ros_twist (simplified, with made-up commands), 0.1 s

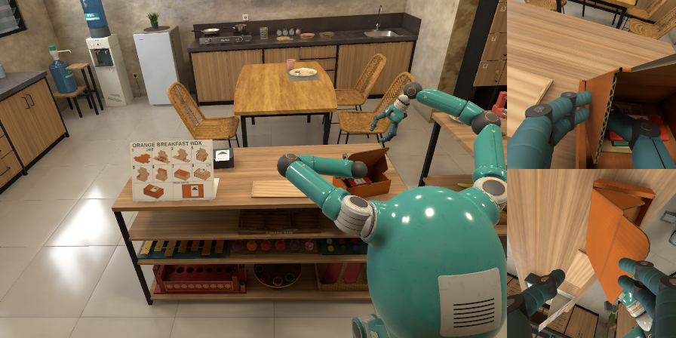R 593 -81 1097, 14 45 -88, -92 -27 -28, 63, tips 0 -41 146, 12 40 147, -12 40 147. L 570 80 919, 81 -6 -59, 1 -99 13, 0, tips 0 7 144, 12 -6 145, -12 -8 146. Base. Camera -696 617 1813, 84 -7 -54, -12 -99 -6

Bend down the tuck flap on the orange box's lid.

right_twist: {linear: {x: -0.017, y: 0.246, z: -0.045}, angular: {x: -0.04, y: 0.28, z: -0.31}}
right_gripper: {position: 0.064}
right_thumb: {thumb_x: 0.000, thumb_y: 0.000, thumb_z: 0.000}
right_index: {index_x: 0.000, index_y: 0.000, index_z: 0.000}
right_middle: {middle_x: 0.000, middle_y: 0.000, middle_z: 0.000}
left_twist: {linear: {x: 0.000, y: 0.000, z: 0.000}, angular: {x: 0.00, y: 0.00, z: 0.00}}
left_gripper: {position: 0.000}
left_thumb: {thumb_x: 0.000, thumb_y: 0.120, thumb_z: 0.070}
left_index: {index_x: 0.000, index_y: -0.100, index_z: 0.050}
left_middle: {middle_x: 0.000, middle_y: -0.090, middle_z: 0.050}
cmd_vel: {linear: {x: 0.000, y: 0.000}, angular: {z: 0.00}}
